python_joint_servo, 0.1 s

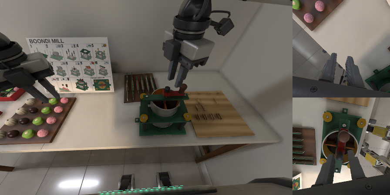R joints 115 37 -91 115 -66 94 -33, 352 -106 1103, 0 0 -100, -93 -37 0, 27. L joints 128 71 -113 123 -73 95 -95, 341 291 1061, 0 0 -100, 57 -82 0, 20. Torso joints 424. Base. Camera 118 -4 1294, 66 -4 -75, -6 -100 0
right.servo_j([2.004, 0.641, -1.591, 2.000, -1.154, 1.643, -0.576])
right.gripper.move(0.027)
left.servo_j([2.234, 1.246, -1.975, 2.155, -1.278, 1.652, -1.654])
left.gripper.move(0.020)
torso.move(0.424)
base.move(0.000, 0.000, 0.000)

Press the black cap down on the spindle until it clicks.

right.servo_j([2.010, 0.800, -1.589, 2.059, -1.160, 1.688, -0.797])
right.gripper.move(0.067)
left.servo_j([2.233, 1.248, -1.976, 2.157, -1.280, 1.650, -1.653])
